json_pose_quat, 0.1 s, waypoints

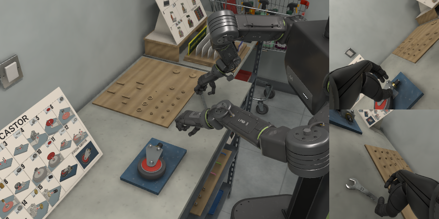R 366 -312 45, 0 0 -100, 99 -12 0, 14, tips 14 20 90, 14 58 91, 5 36 62, -8 34 56, -18 33 50. L 519 40 157, 22 -19 -96, -72 63 -29, 24, tips 13 -21 105, 20 -57 105, 5 -57 105, -8 -34 56, -17 -33 50. Base. Camera 709 924 938, -10 -79 -61, -99 13 0
{"right": {"position": [0.366, -0.312, 0.045], "rotation": [0.001, 0.748, 0.664, -0.002], "gripper": 0.014, "thumb": [0.014, 0.020, 0.090], "index": [0.014, 0.058, 0.091], "middle": [0.005, 0.036, 0.062], "ring": [-0.008, 0.034, 0.056], "little": [-0.018, 0.033, 0.050]}, "left": {"position": [0.519, 0.040, 0.157], "rotation": [0.062, -0.409, 0.900, -0.135], "gripper": 0.024, "thumb": [0.013, -0.021, 0.105], "index": [0.020, -0.057, 0.105], "middle": [0.005, -0.057, 0.105], "ring": [-0.008, -0.034, 0.056], "little": [-0.017, -0.033, 0.050]}, "base": [0.000, 0.000, 0.000]}

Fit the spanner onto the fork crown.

{"right": {"position": [0.366, -0.311, 0.049], "rotation": [0.000, 0.748, 0.664, -0.001], "gripper": 0.015}, "left": {"rotation": [0.063, -0.409, 0.900, -0.135], "thumb": [0.012, -0.021, 0.104], "index": [0.020, -0.058, 0.105], "ring": [-0.008, -0.033, 0.055], "little": [-0.018, -0.033, 0.050]}}
